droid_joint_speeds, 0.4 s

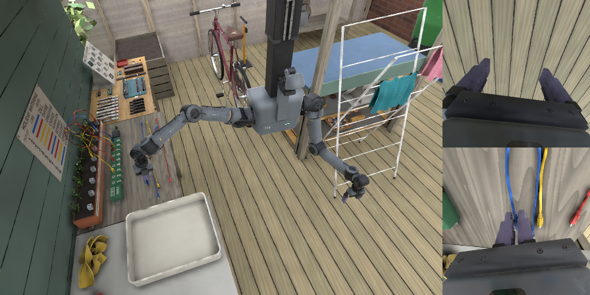R joints -17 126 -37 51 -48 60 58, 294 -852 848, 15 -9 -99, -27 96 -12, 11. L joints 14 4 20 84 -8 -99 -12, 495 391 442, 0 0 -100, 0 100 0, 94. Torso joints 103. Base. Camera 1200 -511 1976, -67 8 -74, 20 98 -9

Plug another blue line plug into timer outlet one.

[0.66, 0.20, -0.38, 0.73, 0.40, -1.17, -0.75, 1.00, 0.00, 0.00, 0.00, 0.00, 0.00, 0.00, 0.00, 0.00, 0.000, 0.000, 0.000, 0.000]
